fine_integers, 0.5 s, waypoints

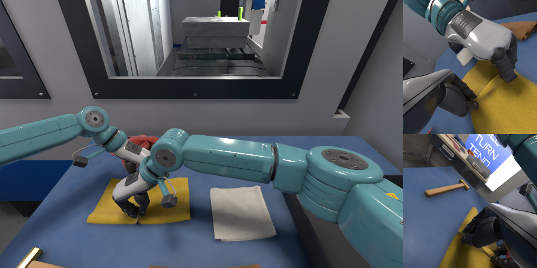R 474 161 31, 0 0 -100, 0 100 0, 0, tips 14 37 125, 21 51 126, 4 52 126. L 577 164 30, 0 0 -100, -1 100 0, 0, tips 16 -36 124, 21 -50 126, 4 -49 125. Base. Head 0 36. Camera 204 0 467, 81 0 -58, 0 -100 0
47436,16139,3115,-46,-31406,10,0,1403,3667,12535,2071,5112,12575,350,5186,12566,57656,16380,3044,-89,31408,11,0,1627,-3591,12383,2145,-4998,12556,367,-4879,12508,0,0,0,-10,6212

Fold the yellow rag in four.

47431,16142,5226,-42,-31396,80,0,1912,7118,10944,1897,2929,11464,470,4136,12017,57755,16409,5041,48,31408,11,0,1906,-6404,11171,1813,-2828,11428,489,-3969,11965,-6,-2,-1,-10,6216
